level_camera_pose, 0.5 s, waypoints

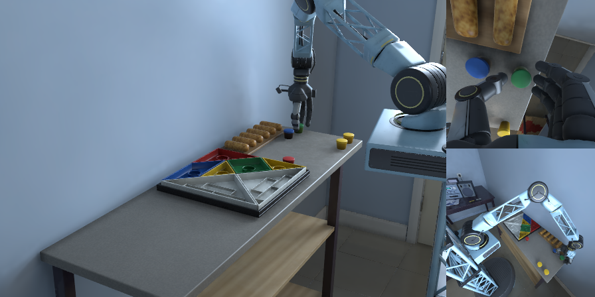R 321 765 2355, 0 100 0, 36 0 93, 52, tips 0 -39 176, 30 37 178, 0 37 178, -30 37 178. Camera 805, 0 35 94, 100 0 0
R580691839500600500536500593052t500500500i500500500m500500500r500500500

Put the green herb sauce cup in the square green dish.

R580691839500600500536500593025t500512499i500491500m500491500r500492500
